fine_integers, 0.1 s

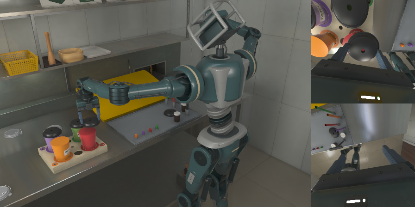R 401 -338 434, 0 0 -100, 0 -100 0, 110. L 420 547 191, 0 -1 -100, -26 -97 1, 80. Base. Camera -827 1086 902, 71 -56 -43, -63 -78 -2
40094,-33782,43440,-31407,-5,3,11000,42050,54683,19134,31040,-4095,39,8038,0,0,0

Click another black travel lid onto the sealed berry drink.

40084,-33807,43422,-31410,-6,1,11000,41527,56737,19334,31090,-4098,10,7566,5,24,1
